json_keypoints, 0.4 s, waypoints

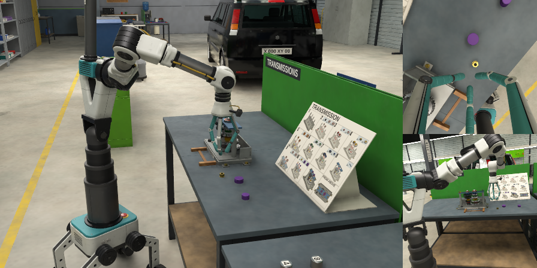R 182 -678 99, 0 1 -100, -89 45 0, 26, tips 0 -20 199, 17 10 200, -17 10 199. Base. Camera -876 -1722 665, 64 70 -32, 74 -67 0
{"arm": {"points": [182.5, -678.2, 219.3, 203.2, -688.0, 99.3, 161.6, -667.1, 99.4], "thumb": [0.0, -19.5, 199.3], "index": [17.3, 10.1, 199.7], "middle": [-16.8, 9.7, 199.1]}, "base": [0.0, 0.0, 0.000]}

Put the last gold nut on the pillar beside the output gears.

{"arm": {"points": [165.3, -696.2, 152.8, 183.5, -710.3, 32.8, 146.3, -682.8, 32.9], "thumb": [0.0, -19.7, 199.3], "index": [17.1, 10.0, 199.7], "middle": [-16.6, 9.1, 199.0]}}
